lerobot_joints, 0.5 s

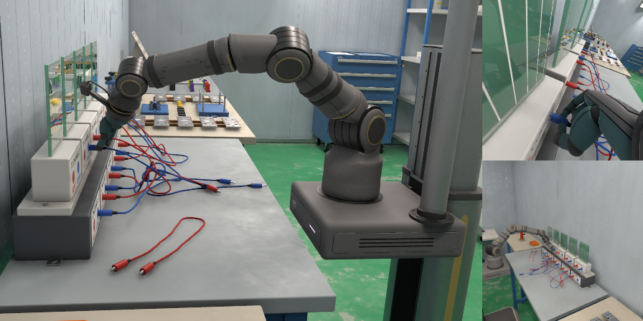R joints -32 48 -48 74 3 50 105, 632 -71 127, 44 8 -90, -9 -99 -14, 1, tips 10 30 89, 15 49 92, 5 38 53. Torso joints 538. Base. Camera 504 1140 439, -16 -95 -26, -99 15 5
{"j1.pos": -31.6, "j2.pos": 48.4, "j3.pos": -48.4, "j4.pos": 73.6, "j5.pos": 2.5, "j6.pos": 50.0, "j7.pos": 105.1, "grip.pos": 1, "thumb_x.pos": 10.3, "thumb_y.pos": 30.2, "thumb_z.pos": 89.3, "index_x.pos": 15.3, "index_y.pos": 48.7, "index_z.pos": 91.5, "middle_x.pos": 5.4, "middle_y.pos": 38.2, "middle_z.pos": 52.9, "t1.pos": 538.3, "forward.pos": 0.0, "left.pos": 0.0, "turn_left.pos": 0.0}

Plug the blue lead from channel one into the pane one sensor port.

{"j1.pos": -35.1, "j2.pos": 52.4, "j3.pos": -51.9, "j4.pos": 72.2, "j5.pos": -1.9, "j6.pos": 50.0, "j7.pos": 108.7, "grip.pos": 0, "thumb_x.pos": 15.7, "thumb_y.pos": 47.3, "thumb_z.pos": 79.4, "index_x.pos": 19.3, "index_y.pos": 31.0, "index_z.pos": 79.1, "middle_x.pos": 5.4, "middle_y.pos": 38.1, "middle_z.pos": 52.5, "t1.pos": 538.3, "forward.pos": 0.1, "left.pos": -0.1, "turn_left.pos": 0.0}
